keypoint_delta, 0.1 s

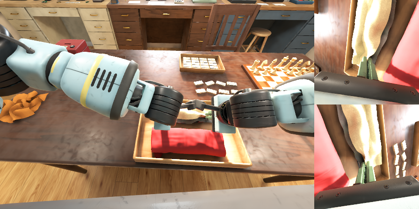R 201 383 243, 2 87 49, 4 -49 87, 3. L 19 383 254, 2 87 49, -5 49 -87, 2. Base. Head -3 52. Camera 424, 0 79 62, 100 0 0

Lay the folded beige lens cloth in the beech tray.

R501503502497501495497507488 L500503502501501494500507487 B500500500
